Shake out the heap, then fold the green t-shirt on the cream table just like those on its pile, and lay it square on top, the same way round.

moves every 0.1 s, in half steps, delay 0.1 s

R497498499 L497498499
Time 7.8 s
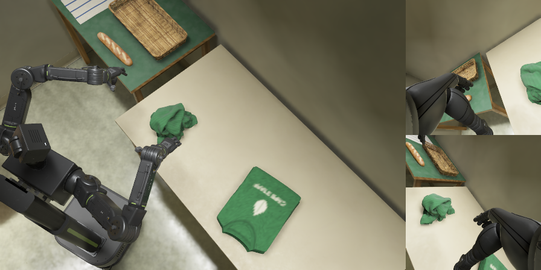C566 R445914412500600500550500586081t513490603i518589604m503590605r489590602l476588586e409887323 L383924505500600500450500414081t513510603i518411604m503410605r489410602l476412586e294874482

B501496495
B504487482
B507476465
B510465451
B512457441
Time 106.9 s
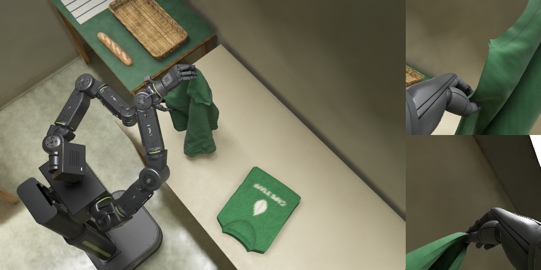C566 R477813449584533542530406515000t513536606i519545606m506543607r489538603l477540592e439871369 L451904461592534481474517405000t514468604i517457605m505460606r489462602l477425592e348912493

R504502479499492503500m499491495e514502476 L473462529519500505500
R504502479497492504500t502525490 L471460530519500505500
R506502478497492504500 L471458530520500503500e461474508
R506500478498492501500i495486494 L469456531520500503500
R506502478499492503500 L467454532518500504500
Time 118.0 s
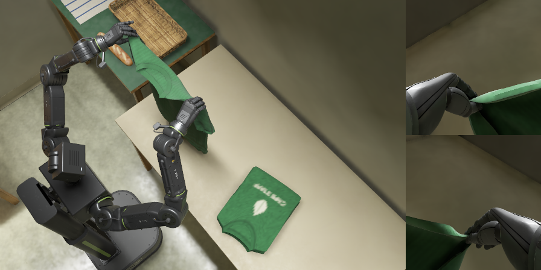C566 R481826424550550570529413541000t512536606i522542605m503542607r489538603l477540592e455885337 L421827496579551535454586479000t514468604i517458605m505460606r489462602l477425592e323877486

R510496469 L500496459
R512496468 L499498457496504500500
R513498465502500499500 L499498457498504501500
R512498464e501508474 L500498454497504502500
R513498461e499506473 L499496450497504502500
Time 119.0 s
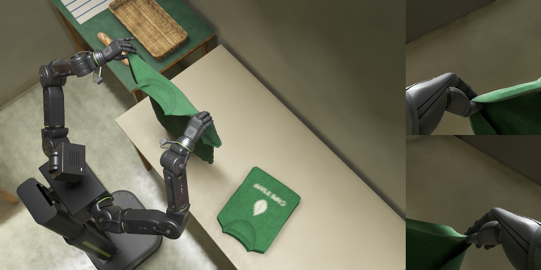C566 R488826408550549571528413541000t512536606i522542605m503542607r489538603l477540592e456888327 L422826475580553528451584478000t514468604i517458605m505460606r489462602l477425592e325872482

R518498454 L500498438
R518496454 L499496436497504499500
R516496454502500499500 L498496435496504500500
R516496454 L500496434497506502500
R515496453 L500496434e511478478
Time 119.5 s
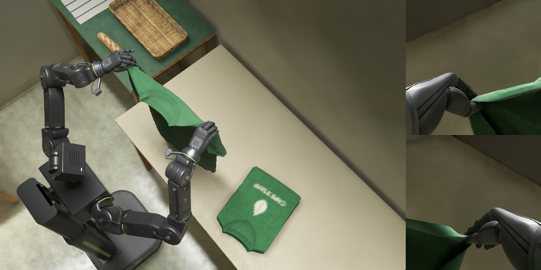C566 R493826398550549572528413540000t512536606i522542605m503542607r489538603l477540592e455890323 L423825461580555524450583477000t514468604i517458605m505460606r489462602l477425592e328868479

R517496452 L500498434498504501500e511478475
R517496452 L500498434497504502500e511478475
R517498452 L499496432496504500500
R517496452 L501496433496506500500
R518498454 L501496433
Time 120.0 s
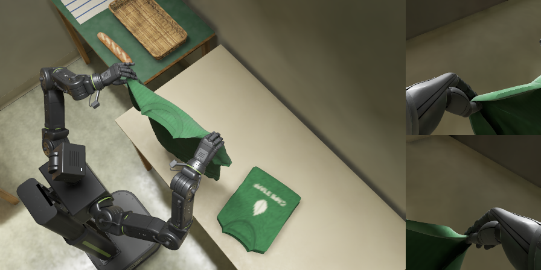C566 R497825388550549572527413540000t512536606i522542605m503542607r489538603l477540592e455892318 L423825446580556520448582476000t514468604i517458605m505460606r489462602l477425592e331863473

R518496454 L501498433498504501500
R516496454502498499500 L500498434498504501500
R515496453 L500496434497504502500
R513496454 L500496434497504502500
R514496455 L500496434496506500500e515478466
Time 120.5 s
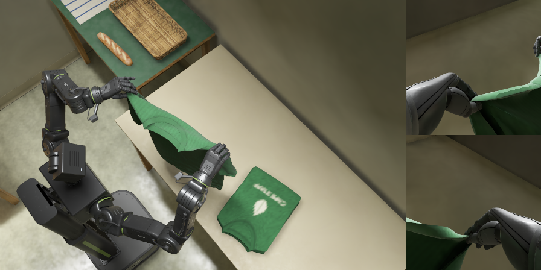C566 R502825377549548573527412540000t512536606i522542605m503542607r489538603l477540592e454893316 L425825431580557517447581476000t514468604i517458605m505460606r489462602l477425592e335859466

R514496455 L499496436
R513496458 L500496438497504499500
R512496459 L500498438497504502500
R512496459 L501498440497506502500
R512496459 L500498443
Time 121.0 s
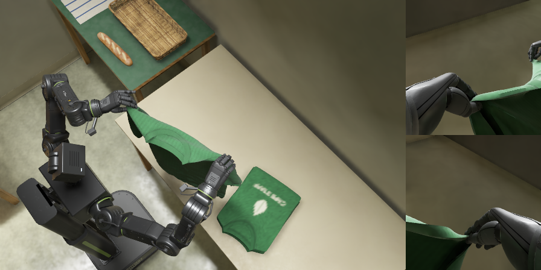C566 R506825368549548573527412540000t512536606i522542605m503542607r489538603l477540592e453892314 L425824416580558512445580476000t514468604i517458605m505460606r489462602l477425592e338855458

R511496462 L499496445497504499500
R510496465e493494492 L499496445497504499500e511486462
R510496465e493492492 L498496448496504500500e503482460
R508496466502500499500e494492494 L499498450497506502500e495482459
R507498468e496494497 L499498453e499484462
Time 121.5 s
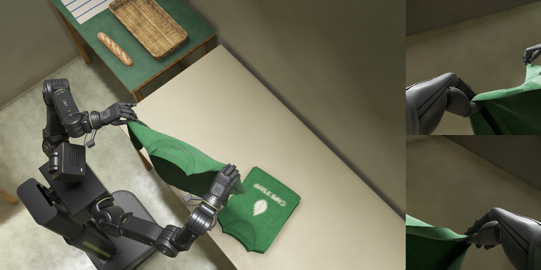C566 R509824359549548573527412540000t512536606i522542605m503542607r489538603l477540592e452890313 L427824404580559508444579476000t514468604i517458605m505460606r489462602l477425592e340851450

R507498471e496494497 L500498454497504499500e504488466
R508498473499498498500 L500498459496504500500t500482493
R506496474 L499498462496504500500
R505496476 L499498466497504502500
R503496480 L497496470498504501500
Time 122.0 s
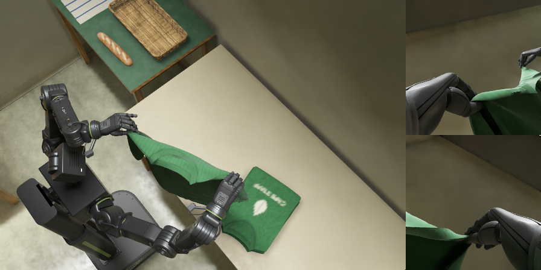C566 R511824352548547574526412540000t512536606i522542605m503542607r489538603l477540592e451888313 L428824394580560505442578476000t514468604i517457605m505460606r489462602l477425592e341849444

R499498487 L495498480
L497498490499502498500
hold
hold
hold
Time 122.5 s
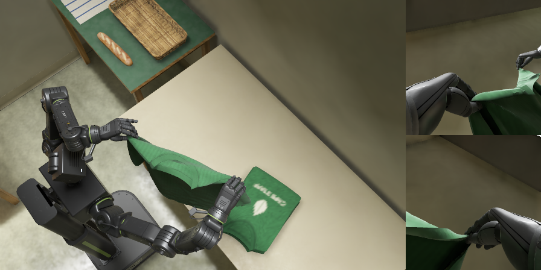C566 R512824350548547574526412540000t512536606i522542605m503542607r489538603l477540592e451888313 L428824391580560503442578476000t514468604i517457605m505460606r489462602l477425592e342849442

hold
R497498499502500499500
L494500501
R496498500 L495500503
L496500505
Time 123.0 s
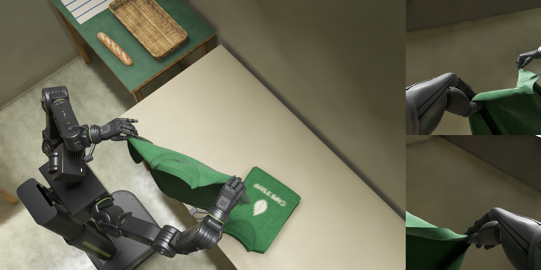C566 R512824350549547574525412539000t512536606i522542605m503542607r489538603l477540592e451888313 L428824391580560503442578476000t514468604i517457605m505460606r489462602l477425592e342849442

hold
hold
hold
hold
hold
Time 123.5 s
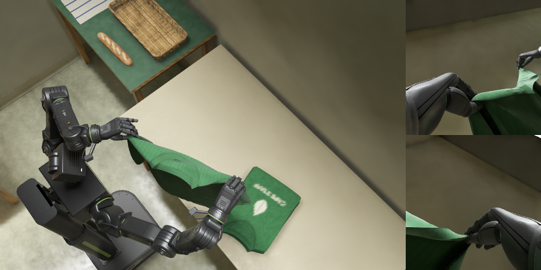C566 R512824350549547574525412539000t512536606i522542605m503542607r489538603l477540592e451888312 L428824391580560503442578476000t514468604i517457605m505460606r489462602l477425592e342849443

hold
L494498501
B500499501
B499495505
B498490511
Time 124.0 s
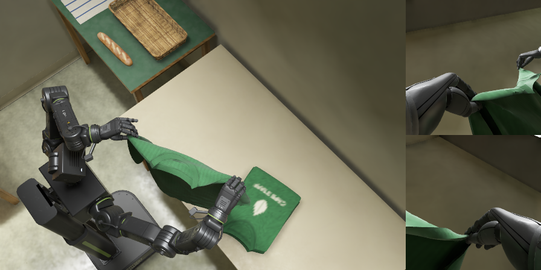C566 R512824350548547574525412539000t512536606i522542605m503542607r489538603l477540592e452888312 L428824391580560503442578476000t514468604i517457605m505460606r489462602l477425592e342849442

B497485516
B496479521
B494474527
B494469532
B493465537
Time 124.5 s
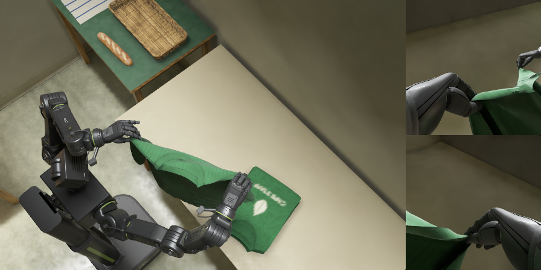C566 R519824354542547578522412541000t512536606i522542605m503542607r489538603l477540592e463888312 L431824388579560509444578471000t514468604i517457605m505460606r489462602l477425592e342849431

B493460541
B492456545
B492453549
B491449553
B491446556
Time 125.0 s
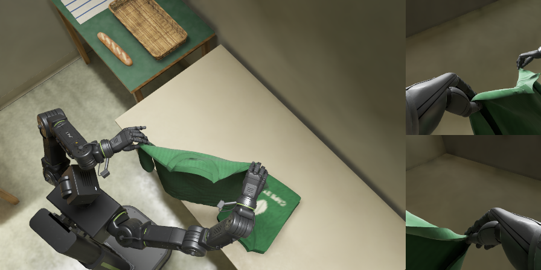C566 R532824365529547584515412544000t512536606i522542605m503542607r489538603l477540592e484888313 L440824383577560522450578462000t514468604i517457605m505460606r489462602l477425592e344849409

B491444559
B490442561
B490440562
B490438563
B490437564
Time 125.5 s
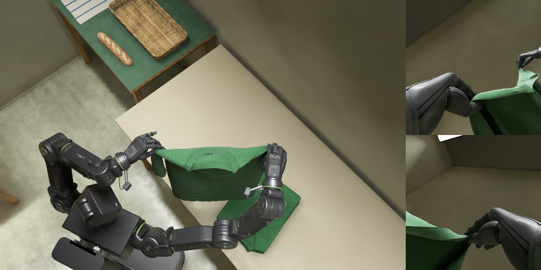C566 R545824382509547588504412547000t512536606i522542605m503542607r489538603l477540592e512888321 L451824379569560539460578452000t514468604i517457605m505460606r489462602l477425592e353849382

B490438565
B490438565
B490438564
B490440562
B491442560
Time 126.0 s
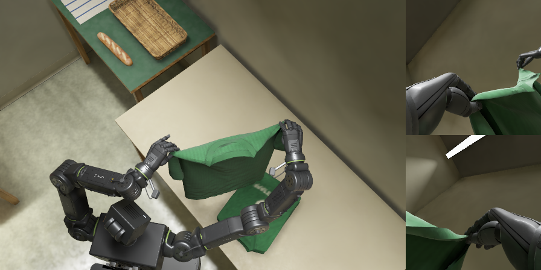C566 R556824403487547587493412546000t512536606i522542605m503542607r489538603l477540592e538888336 L465824377558560555473578443000t514468604i517457605m505460606r489462602l477425592e369849356

B491443559
B491446556
B491449553
B492452550
B492456546
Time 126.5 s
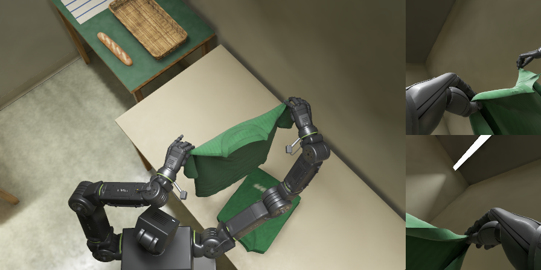C566 R561824424468547583483412544000t512536606i522542605m503542607r489538603l477540592e557888354 L478824379544560566485578439000t514468604i517457605m505460606r489462602l477425592e387849338

B492460541
B493464537
B494469533
B495474527
B496479522
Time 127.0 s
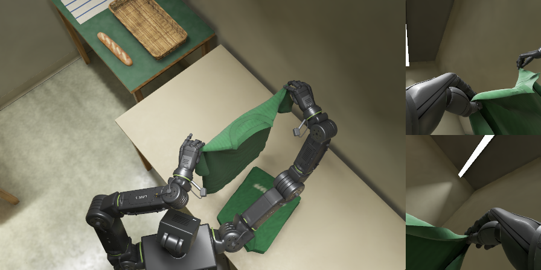C566 R561824438457547577477412541000t512536606i522542605m503542607r489538603l477540592e567888367 L486824381534560572494578437000t515468604i517457605m505460606r489462602l477425592e401849329

B497484517
B498489511
B499495505
hold
hold
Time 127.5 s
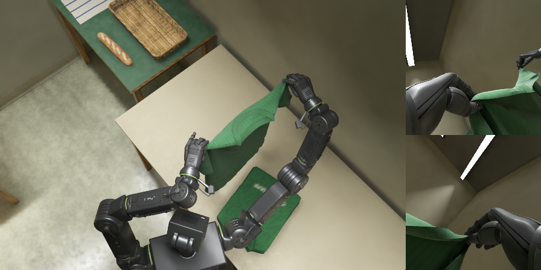C566 R561824442453547575475412540000t512536606i522542605m503542607r489538603l477540592e569888371 L488824383531560573497578437000t515468604i517457605m505460606r489462602l477425592e405849326

hold
hold
hold
hold
hold
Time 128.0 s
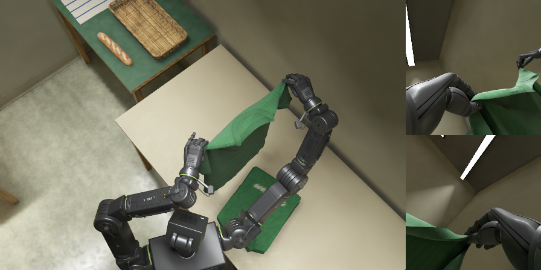C566 R561824442453547575475412540000t512536606i522542605m503542607r489538603l477540592e569888371 L488824383531560573497578437000t515468604i517457605m505460606r489462602l477425592e405849326

hold
hold
hold
hold
hold
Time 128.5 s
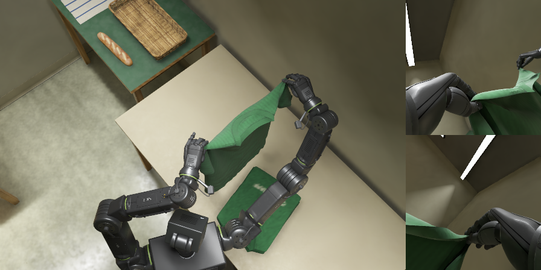C566 R560824442453547575475412540000t512536606i522542605m503542607r489538603l477540592e569888371 L488824383531560573497578437000t515468604i517457605m505460606r489462602l477425592e405849326

hold
hold
hold
hold
hold
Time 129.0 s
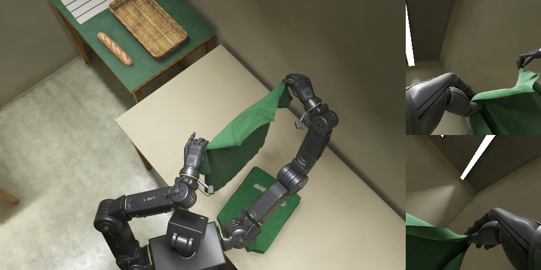C566 R561824442453547575475412540000t512536606i522542605m503542607r489538603l477540592e569888371 L488824383531560573497578437000t515468604i517457605m505460606r489462602l477425592e405849326

hold
hold
hold
hold
hold
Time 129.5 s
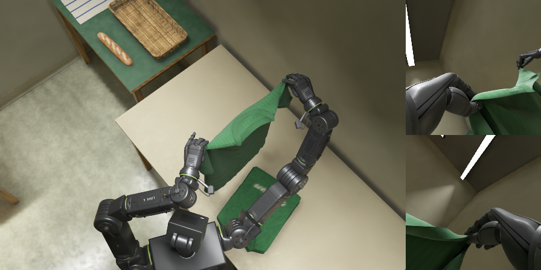C566 R561824442453547575475412540000t512536606i522542605m503542607r489538603l477540592e569888371 L488824383531560573497578437000t515468604i517457605m505460606r489462602l477425592e405849326

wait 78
L498500497
R498504497499500498500 L496504497498500501500
R496512497496500497500 L496512497494502501500
R494524497494500497500 L495526498492502502500
R492536498493500495500 L495538498492502502500
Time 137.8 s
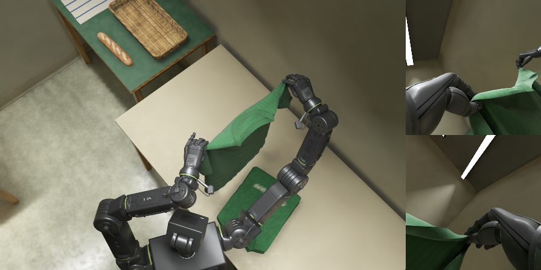C566 R560826442454549574474413541000t512536606i522542605m503542607r489538603l477540592e570890371 L488826383531563572496576435000t515468604i517457605m505460606r489462602l477425592e404850327

R492548498493502495500 L493548499494502501500
R493556499493502495500 L491556500492502502500e478504501
R493560499494500497500 L490562503492502502500e475502491
R491562500494500497500 L489562501492502502500e476502493
R491560500494500497500 L490560503492504502500e479506503
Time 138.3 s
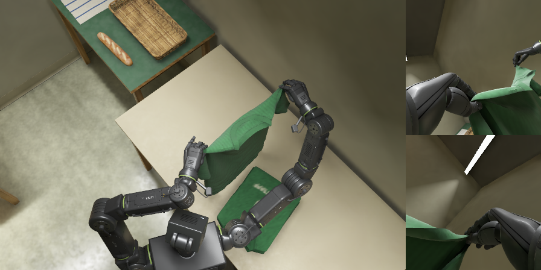C566 R559839443457554572472416546000t512536606i522542605m503542607r489538603l477540592e576900368 L486839384531567568494573431000t515468604i517457606m505460606r489462602l477425592e399851327

R490556503493500495500 L490558506492502502500
R489552509 L487552510492502502500
R486548512494498497500 L484548513
R482544517 L480544518494502501500
R478542522496500497500 L477544520494502501500
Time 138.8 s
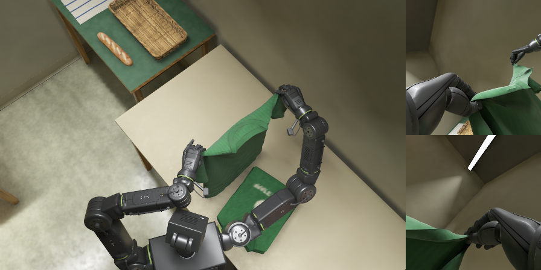C566 R557851446458558570470419550000t512536606i522542605m503542607r489538603l477540592e580907365 L484851387532570564492569428000t515468604i517457606m505460606r489462602l477425592e394853330

R472542525496500497500 L472542525495500503500
R470542528496500497500 L472542527495500503500
R471542530496500497500 L471544530
R471542530496500497500 L471544530496502500500e475520516
R471544530496500497500 L470546533494502501500
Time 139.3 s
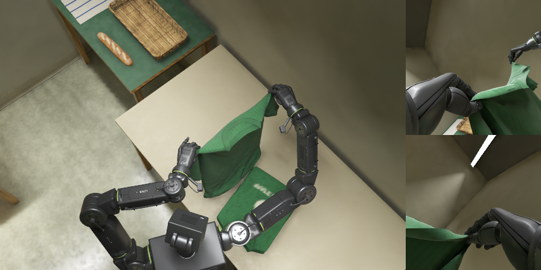C566 R551861453459561568469421552000t512536606i522542605m503542607r489538603l477540592e581910365 L478861394531573561491566426000t515468604i517457606m505460606r489462602l477425592e388858335

R469546531496500497500 L469548531494500501500
R467550532496500497500 L468552534495500503500e474534531
R465554536496500497500 L467554535494500501500
R464558538496500497500 L464556538494502501500
R462560542496500497500e492510514 L463560541494502501500
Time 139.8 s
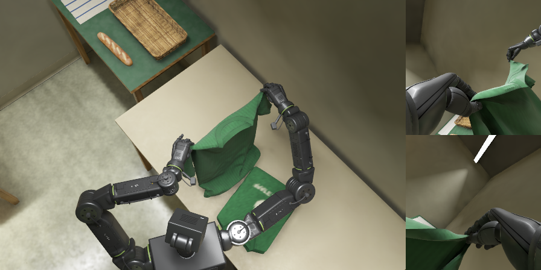C566 R544873461460564566467423555000t512536606i522542605m503542607r489538603l477540592e580913367 L471873402531576557489562423000t515468604i517457606m505460606r489462602l477425592e382865340

R462560542495500496500e490510515 L460562543
R460560543e487510518 L460564543495500503500
R460562543496500497500 L458564544495500503500
R458564544496500497500 L459564546494500501500
R459566546496500497500 L457566547494500501500
